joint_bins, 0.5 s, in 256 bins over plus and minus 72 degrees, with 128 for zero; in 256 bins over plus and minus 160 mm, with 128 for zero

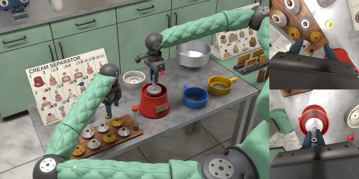R joints 118 18 -106 98 -64 80 -18, 713 97 193, 0 0 -100, 100 5 0, 17. L joints 94 63 -83 114 -85 99 93, 691 341 120, 0 0 -100, 66 -76 0, 71. Torso joints 462. Base. Camera -319 736 1046, 71 -36 -60, -48 -88 -3

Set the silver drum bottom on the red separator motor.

127 128 127 129 127 127 129 0 128 128 128 128 128 128 128 165 128 128 128 128
